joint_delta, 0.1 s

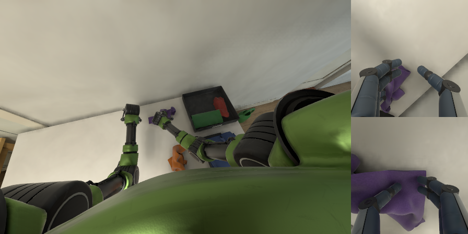R joints -32 10 69 -39 -61 -108, 508 -27 20, 0 0 -100, -89 45 0, 32, tips 0 -25 145, 12 24 147, -12 24 146. L joints -12 3 97 -27 -71 -136, 537 174 142, 0 0 -100, 86 50 0, 32, tips 0 25 145, 12 -24 146, -12 -24 146. Torso joints 771. Base. Camera 93 -16 955, 42 -12 -90, -26 -97 0

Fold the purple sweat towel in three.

R500504488497506505501t500500500i500501499m500500500 L500500499500500500499t500500500i500500500m500500500 B500500500
